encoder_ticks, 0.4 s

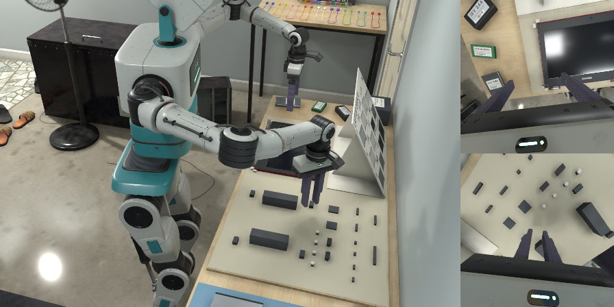R joints 92 37 -103 86 -88 78 -69, 520 -208 82, 0 0 -100, -89 -46 0, 27. L joints 105 60 -113 96 -83 79 -156, 474 351 122, 0 0 -100, -17 -98 0, 128. Torso joints 392. Base. Camera 359 -1287 1003, -6 81 -58, 100 9 1
3097,2474,872,3027,1052,2935,1257,27,3247,2729,758,3141,1098,2949,274,128,392,0,0,2048

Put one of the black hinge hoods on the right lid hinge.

3086,2534,880,2947,1062,2939,1311,27,3266,2765,762,3160,1098,2972,259,128,393,0,0,2048
